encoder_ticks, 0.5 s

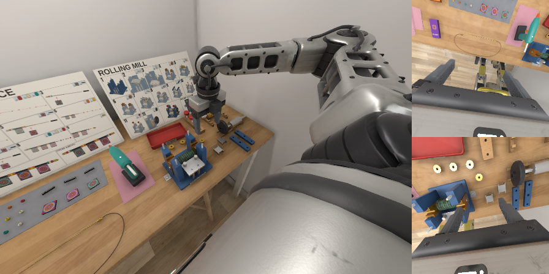R joints 105 69 -107 117 -87 85 48, 383 -297 138, 0 -1 -100, -1 -100 1, 80. L joints 136 51 -102 111 -54 103 -119, 342 207 351, 0 0 -100, 0 -100 0, 110. Torso joints 390. Base. Head -40 46. Camera 102 -52 464, 53 -45 -72, -64 -77 0
3244,2830,831,3377,1061,3017,2590,80,3598,2631,888,3313,1429,3215,693,110,390,0,0,2048,1592,2572

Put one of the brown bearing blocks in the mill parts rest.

3202,2730,841,3421,1044,2978,2734,80,3599,2631,888,3313,1429,3214,693,110,390,0,0,2048,1593,2572
